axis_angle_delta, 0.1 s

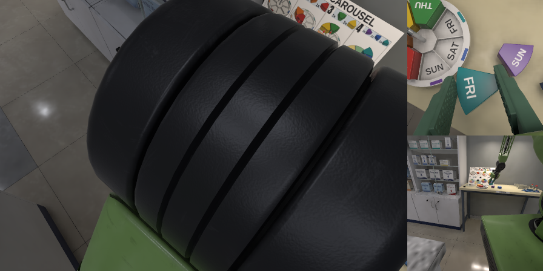R 901 -48 874, 49 16 -86, 38 -92 4, 47. Base. Camera 469 -68 1596, 36 26 -90, 53 -84 -3

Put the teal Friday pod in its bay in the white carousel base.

position: 0.3 0.2 0.1; rotation: -0.21 0.03 -0.98 4.2; gripper: 4.1
base: 0.0 0.0 0.0
